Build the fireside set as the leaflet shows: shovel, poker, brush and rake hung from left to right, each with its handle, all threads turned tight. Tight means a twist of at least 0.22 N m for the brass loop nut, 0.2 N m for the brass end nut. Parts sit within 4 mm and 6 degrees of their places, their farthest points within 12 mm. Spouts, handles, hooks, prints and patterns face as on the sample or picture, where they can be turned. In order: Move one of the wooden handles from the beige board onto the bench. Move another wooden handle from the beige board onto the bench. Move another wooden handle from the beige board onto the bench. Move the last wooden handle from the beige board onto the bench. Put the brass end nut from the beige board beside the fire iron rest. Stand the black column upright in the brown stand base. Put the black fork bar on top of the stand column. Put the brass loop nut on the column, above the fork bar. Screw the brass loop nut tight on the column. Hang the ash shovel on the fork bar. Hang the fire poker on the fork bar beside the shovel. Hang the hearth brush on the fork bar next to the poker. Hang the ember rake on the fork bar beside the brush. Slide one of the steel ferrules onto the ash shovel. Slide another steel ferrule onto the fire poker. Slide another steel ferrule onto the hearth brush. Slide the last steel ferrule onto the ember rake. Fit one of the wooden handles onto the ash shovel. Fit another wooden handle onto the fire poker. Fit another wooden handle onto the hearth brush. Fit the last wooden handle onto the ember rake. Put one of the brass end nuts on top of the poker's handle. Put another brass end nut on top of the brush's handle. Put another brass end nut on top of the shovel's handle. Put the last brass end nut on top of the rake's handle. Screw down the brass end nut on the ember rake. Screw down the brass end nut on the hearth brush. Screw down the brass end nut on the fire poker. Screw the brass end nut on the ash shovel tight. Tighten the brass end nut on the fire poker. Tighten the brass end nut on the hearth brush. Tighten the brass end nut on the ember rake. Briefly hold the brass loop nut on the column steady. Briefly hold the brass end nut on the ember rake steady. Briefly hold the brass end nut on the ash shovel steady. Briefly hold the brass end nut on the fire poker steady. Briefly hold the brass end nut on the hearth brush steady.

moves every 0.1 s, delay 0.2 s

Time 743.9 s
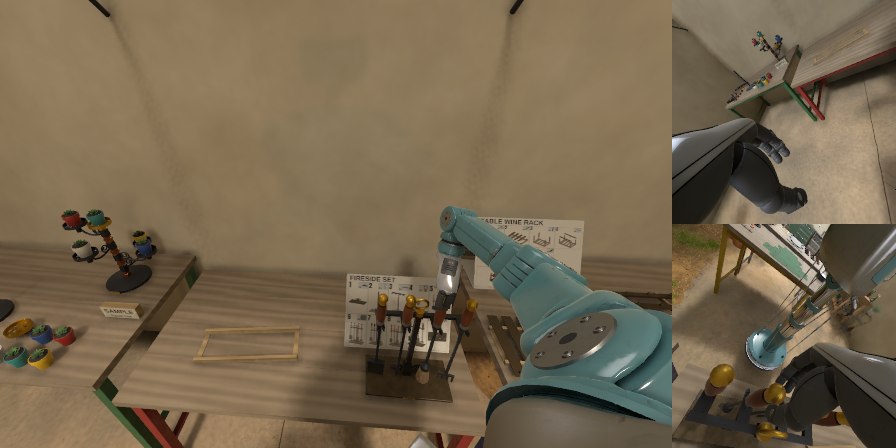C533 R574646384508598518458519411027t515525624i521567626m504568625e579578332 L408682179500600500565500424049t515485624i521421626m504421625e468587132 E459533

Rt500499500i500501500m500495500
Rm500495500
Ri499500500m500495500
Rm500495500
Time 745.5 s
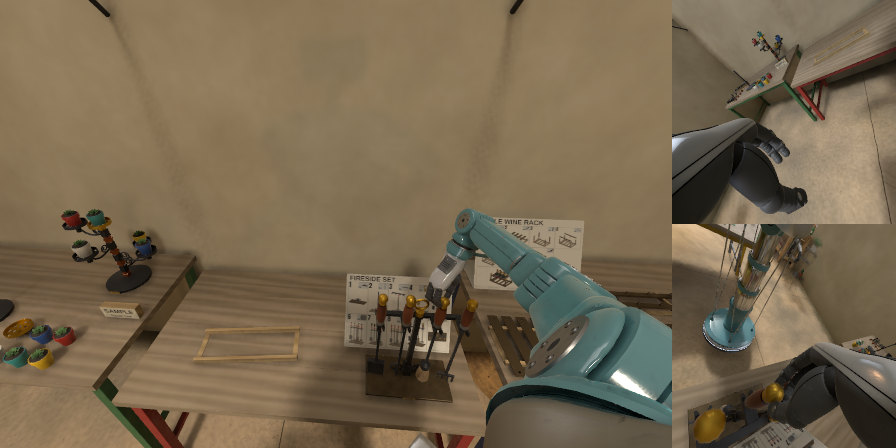C533 R574646385518598508410520461016t514529624i521564625m504556625e587581325 L408682179500600500565500424049t515485624i521421626m504421625e468587132 E459533

R499501502500556500500t503511498i500492498m500498500
R500501501500556500500t503508498i500493498
R500501501500556500500t502507498m500497500
R500501502501556500500t501505499i500497499
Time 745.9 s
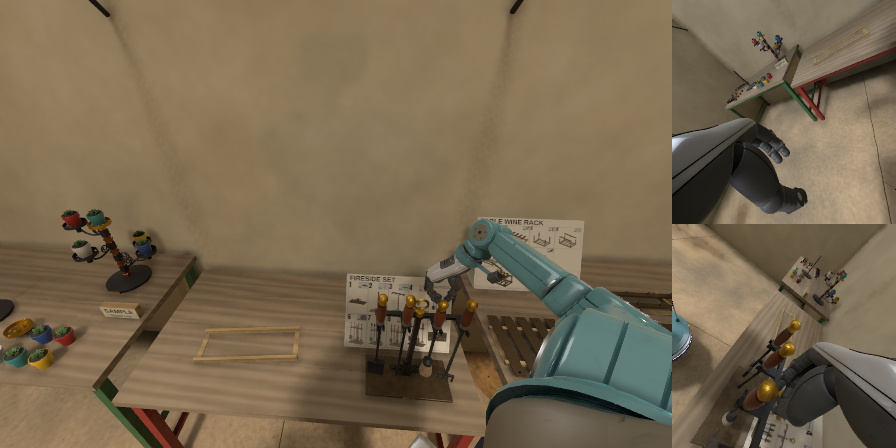C533 R573646385518598492410520539004t514537622i520558624m504554624e596585313 L408682179500600500565500424049t515485624i521421626m504421625e468587132 E459533

R500501502501556500500m500498499
R501501501501556500500i500497500m500498500
R502500501500556500500t501503500m500498500
R501500501500548500500t501503499i500496499m501497500
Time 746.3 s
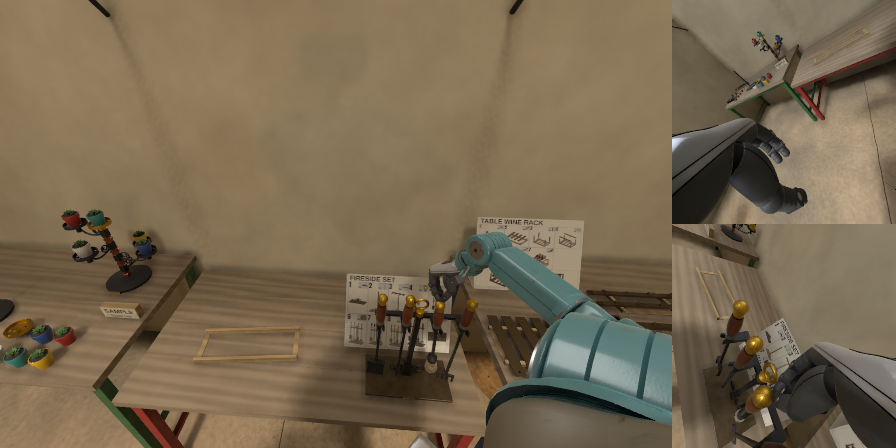C533 R573646386507598482467520592000t515543621i521554623m504551623e599590304 L408682179500600500565500424049t515485624i521421626m504421625e468587133 E459533

R499500500500526500500t502504499i500496499
R499501499500508499500i500495498m500497499
Rt500497501i500501500m500499500
Rt500497502i500499501m500501501
